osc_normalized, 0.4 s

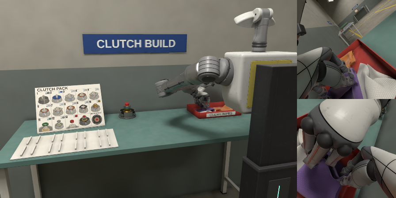R 748 -62 53, 9 -31 -95, -1 95 -31, 0, tips 17 41 136, 27 57 137, 7 55 137, -11 47 60. L 656 -62 64, 7 -30 -95, -1 95 -31, 0, tips 17 -43 136, 26 -56 136, 8 -56 137, -11 -47 60. Base. Camera -910 776 564, 94 -23 -25, -23 -97 0

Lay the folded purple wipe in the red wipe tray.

[-0.001, 0.042, -0.083, -0.044, 0.007, 0.000, 1.00, 0.000, 0.000, 0.000, 0.000, 0.000, 0.000, 0.000, 0.000, 0.000, 0.000, 0.000, 0.000, -0.002, 0.043, -0.075, -0.048, 0.006, -0.001, 1.00, 0.000, 0.000, 0.000, 0.000, 0.000, 0.000, 0.000, 0.000, 0.000, 0.000, 0.000, 0.000, 0.000, 0.000, 0.000]
